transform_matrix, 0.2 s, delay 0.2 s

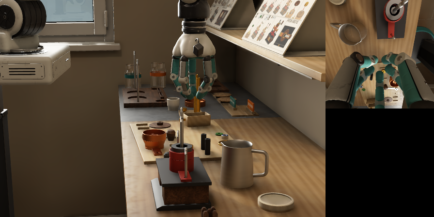R 551 -250 228, 1 -1 -100, -62 78 -1, 24, tips 0 -20 146, 19 -6 146, 12 16 146, -12 17 146, -19 -6 146. Base. Camera 471 -1560 488, 0 97 -22, 100 0 -1
matrix: -0.784 -0.621 0.005 0.551 -0.621 0.784 -0.008 -0.250 0.001 -0.010 -1.000 0.228; gripper: 0.024; thumb: 0.000 -0.020 0.146; index: 0.019 -0.006 0.146; middle: 0.012 0.016 0.146; ring: -0.012 0.017 0.146; little: -0.019 -0.006 0.146
base: 0.000 0.000 0.000

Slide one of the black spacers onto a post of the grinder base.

matrix: -0.611 -0.792 0.003 0.581 -0.792 0.611 0.000 -0.146 -0.002 -0.002 -1.000 0.184; gripper: 0.015; thumb: 0.000 -0.017 0.146; index: 0.015 -0.005 0.145; middle: 0.009 0.013 0.146; ring: -0.010 0.014 0.145; little: -0.016 -0.005 0.145
